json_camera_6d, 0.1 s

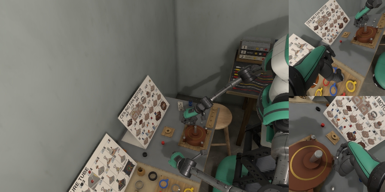R 300 186 1444, 15 71 69, -97 -3 24, 1, tips 18 35 106, 20 59 108, 7 44 63, -10 41 57, -22 41 51. L 195 354 1108, 29 62 73, 52 54 -66, 31, tips 16 -15 107, 16 -78 108, 6 -44 75, -10 -40 66, -22 -39 59. Base. Camera 1235, -13 -71 -70
{"right": {"position": [0.300, 0.186, 1.444], "rotation": [-0.185, 0.703, -0.686, -0.972, -0.026, 0.235], "gripper": 0.001, "thumb": [0.018, 0.035, 0.106], "index": [0.020, 0.059, 0.108], "middle": [0.007, 0.044, 0.063], "ring": [-0.010, 0.041, 0.057], "little": [-0.022, 0.041, 0.051]}, "left": {"position": [0.195, 0.354, 1.108], "rotation": [0.807, -0.568, 0.165, 0.517, 0.542, -0.663], "gripper": 0.031, "thumb": [0.016, -0.015, 0.107], "index": [0.016, -0.078, 0.108], "middle": [0.006, -0.044, 0.075], "ring": [-0.010, -0.040, 0.066], "little": [-0.022, -0.039, 0.059]}, "base": [0.000, 0.000, 0.000]}

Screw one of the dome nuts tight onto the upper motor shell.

{"right": {"position": [0.301, 0.187, 1.443], "rotation": [-0.626, 0.608, -0.489, -0.767, -0.364, 0.529], "gripper": 0.000, "thumb": [0.019, 0.047, 0.100], "index": [0.021, 0.048, 0.101], "middle": [0.007, 0.045, 0.062], "ring": [-0.011, 0.042, 0.056], "little": [-0.022, 0.042, 0.050]}, "left": {"position": [0.195, 0.354, 1.108], "rotation": [0.807, -0.568, 0.164, 0.517, 0.542, -0.663], "gripper": 0.031, "thumb": [0.016, -0.015, 0.108], "index": [0.016, -0.078, 0.108], "middle": [0.006, -0.044, 0.075], "ring": [-0.010, -0.040, 0.066], "little": [-0.021, -0.039, 0.059]}, "base": [0.000, 0.000, 0.000]}
